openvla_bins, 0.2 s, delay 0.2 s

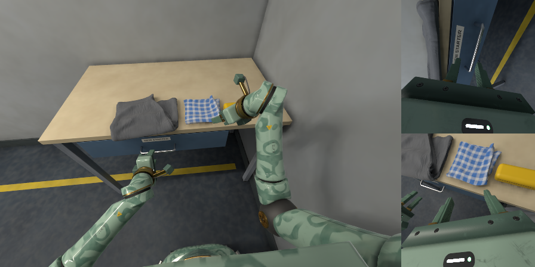R 82 -66 559, -38 7 92, 81 -46 36, 70. L -197 97 629, -9 -34 93, 4 94 35, 35. Base. Head -6 52. Camera 1317, 0 -62 -78

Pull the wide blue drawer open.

128 128 128 128 128 128 163 127 129 137 128 128 128 74 128 128 128 128 128
